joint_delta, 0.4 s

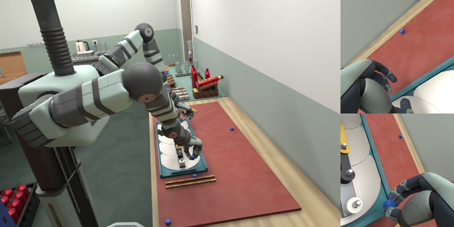R joints 111 4 44 108 23 24 -34, 454 43 886, 0 0 -100, 76 64 0, 9, tips 13 28 104, 20 50 105, 6 49 104, -8 34 49. L joints 133 36 -18 122 -10 27 -20, 425 371 878, 0 -15 -99, -94 -35 5, 22, tips 14 -15 90, 13 -63 92, 5 -37 62, -8 -34 55. Torso joints 770. Base. Camera 466 -693 1434, -10 90 -43, 99 6 -10

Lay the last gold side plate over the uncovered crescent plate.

R511363586478615508654491t501509498i499495499m500496499r500502498 L468546453342487404499500t500500501i500500500m500500500r500499500 B500500500
